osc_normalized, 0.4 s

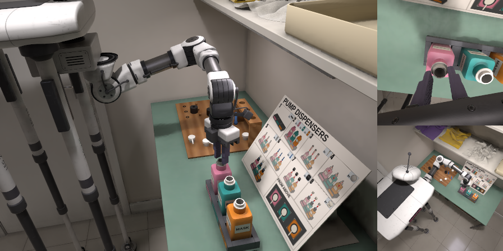R 590 -335 162, -1 0 -100, 37 -93 0, 28. Base. Camera 406 -1012 703, 11 85 -52, 98 -17 -6

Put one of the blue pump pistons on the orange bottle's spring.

[0.015, 0.090, 0.124, 0.000, 0.000, 0.000, 0.50, 0.000, 0.000, 0.000]
